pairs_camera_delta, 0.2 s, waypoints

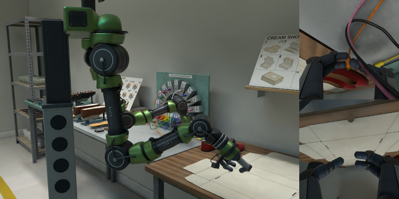R 332 267 1037, 46 74 49, -62 -13 78, 23, tips 0 -20 130, 12 20 130, -12 20 130. L 252 236 1696, 23 97 -7, 33 -1 94, 3, tips 0 9 125, 12 -10 130, -12 -12 131. Base. Camera 564, -1 -99 -17

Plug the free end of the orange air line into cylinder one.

R: position x=+0 y=+0 z=+0 grip=+1 thumb thumb_x=+0 thumb_y=+0 thumb_z=+0 index index_x=+0 index_y=+1 index_z=+0 middle middle_x=+0 middle_y=+0 middle_z=+0 | L: position x=-46 y=-23 z=-44 rotation rx=-1.8 ry=-1.2 rz=-1.9 grip=-3 thumb thumb_x=+0 thumb_y=-21 thumb_z=-18 index index_x=+0 index_y=+20 index_z=-15 middle middle_x=+0 middle_y=+22 middle_z=-15 | base forward=+0 left=+0 turn_left=+0.0
